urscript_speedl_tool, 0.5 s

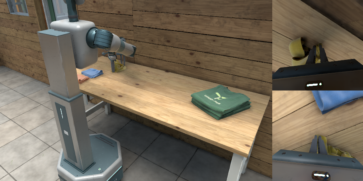R -254 832 1990, 0 100 0, -37 0 93, 5. L -163 832 2152, 0 100 0, 100 0 1, 15. Base. Camera 1648, -1 47 88, 100 3 0

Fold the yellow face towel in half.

speedl(in_tool([0.000, 0.000, 0.000, 0.00, 0.00, 0.00]), a=5) # right
rq_move(242) # right
speedl(in_tool([0.000, -0.010, 0.000, -0.01, -0.01, 0.01]), a=5) # left
rq_move(241) # left
set_base([0.000, 0.000, 0.000])
